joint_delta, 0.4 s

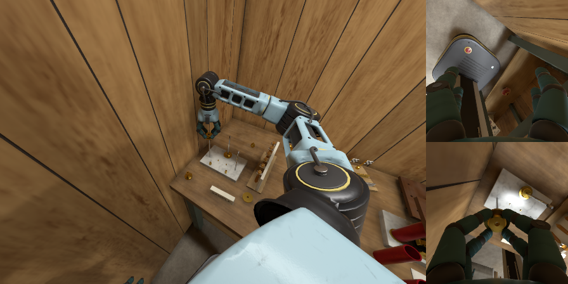R joints 65 65 -56 97 -99 102 -17, 479 -360 953, 0 0 -100, -71 -71 0, 14, tips 20 -14 130, 19 15 131, -19 15 131, -19 -15 131. L joints -42 12 0 132 -150 81 -40, 239 172 708, 11 -37 -92, 67 -65 34, 112, tips 19 66 131, 19 -66 131, -19 -66 131, -19 66 131. Torso joints 671. Base. Head -42 45. Camera 113 -56 1374, 53 -47 -71, -67 -74 0

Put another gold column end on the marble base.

R494500498499495491498487t499509496i500484494m500485494r500516493 B500500500
